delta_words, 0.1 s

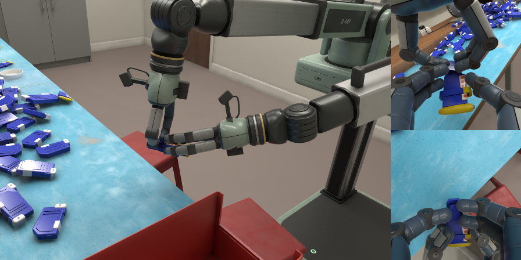R -65 339 569, -13 99 -9, 11 11 99, 6, tips 0 -14 129, 12 9 130, -12 10 131. L -31 337 569, -97 23 3, 12 37 92, 24, tips 0 21 145, 12 -18 146, -12 -23 147. Camera 434, 2 48 88, 100 -4 0

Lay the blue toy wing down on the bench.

R down 2 tipaway 0 close 6t500502500i500497498m500497497 L close 15t500496499i500499500m500507498
